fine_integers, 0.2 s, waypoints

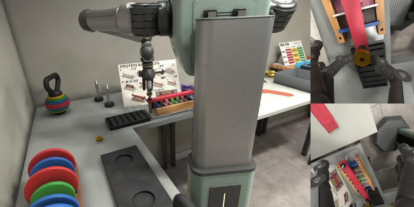R 421 -181 260, 0 0 -100, -100 -2 0, 126, tips 0 -76 145, 23 74 147, 0 74 147, -23 74 147. L 411 228 142, 2 0 -100, -100 -5 -2, 28, tips 0 24 144, 23 -79 144, 0 -22 146, -23 -83 144. Base. Camera -701 268 548, 92 -6 -39, -8 -100 -4
42054,-18132,26040,-22376,22028,-67,12610,0,-7608,14515,2303,7428,14682,0,7438,14685,-2303,7383,14688,41126,22794,14191,-22716,21506,-163,2808,0,2374,14443,2303,-7890,14433,0,-2205,14621,-2303,-8316,14359,0,0,0

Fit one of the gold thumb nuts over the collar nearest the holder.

42043,-18132,26043,-22371,22023,-57,12600,0,-7534,14528,2303,7368,14708,0,7347,14705,-2303,7346,14710,41145,22800,14069,-22713,21507,-191,1323,0,1447,14129,2303,-7853,14450,0,-595,14082,-2303,-8805,14000,7,5,-2
